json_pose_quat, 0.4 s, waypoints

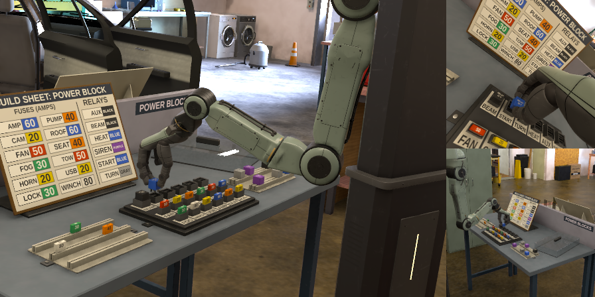R 472 284 76, 0 -1 -100, 94 33 0, 21, tips 19 35 148, 30 75 150, 9 76 149, -13 51 67. Base. Camera -966 1119 613, 78 -57 -25, -57 -81 8
{"arm": {"position": [0.472, 0.284, 0.076], "rotation": [0.001, 0.580, 0.815, -0.003], "gripper": 0.021, "thumb": [0.019, 0.035, 0.148], "index": [0.030, 0.075, 0.150], "middle": [0.009, 0.076, 0.149], "ring": [-0.013, 0.051, 0.067]}, "base": [0.000, 0.000, 0.000]}

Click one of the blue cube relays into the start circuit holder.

{"arm": {"position": [0.473, 0.282, 0.074], "rotation": [0.000, 0.581, 0.814, 0.000], "gripper": 0.006, "thumb": [0.024, 0.066, 0.137], "index": [0.028, 0.058, 0.144], "middle": [0.007, 0.063, 0.144]}}
